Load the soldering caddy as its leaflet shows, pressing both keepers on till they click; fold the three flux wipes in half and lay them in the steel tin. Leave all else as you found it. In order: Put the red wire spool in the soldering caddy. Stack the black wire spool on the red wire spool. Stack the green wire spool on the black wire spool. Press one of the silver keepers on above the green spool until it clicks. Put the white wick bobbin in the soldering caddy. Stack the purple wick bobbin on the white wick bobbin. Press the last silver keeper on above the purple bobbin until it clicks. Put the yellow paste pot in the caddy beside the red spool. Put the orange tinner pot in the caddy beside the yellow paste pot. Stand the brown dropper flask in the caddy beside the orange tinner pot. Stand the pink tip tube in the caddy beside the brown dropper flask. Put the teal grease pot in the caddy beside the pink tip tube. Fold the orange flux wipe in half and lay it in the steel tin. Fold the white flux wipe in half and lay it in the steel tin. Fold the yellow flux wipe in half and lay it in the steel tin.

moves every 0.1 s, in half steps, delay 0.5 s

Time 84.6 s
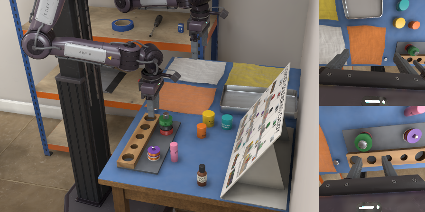C533 R486718584500600500471500404047e398645577 L529686632500600500463500407110e462652688

R499498572
R499502570500500498497
R499514558
R498530540
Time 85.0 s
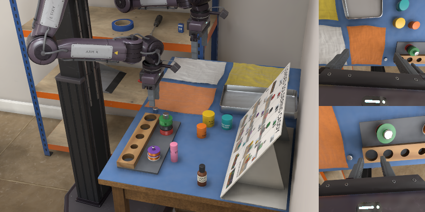C533 R486718600500600499471499404041e403646569 L529686632500600500463500407110e462652688

R499542522
R498546508
R498536502
R498520500
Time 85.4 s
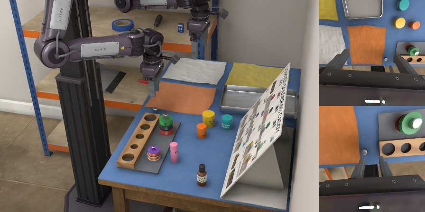C533 R486718615500600500471500404034e411649567 L529686632500600500463500407110e462652688

R498508500
hold
hold
R498504502
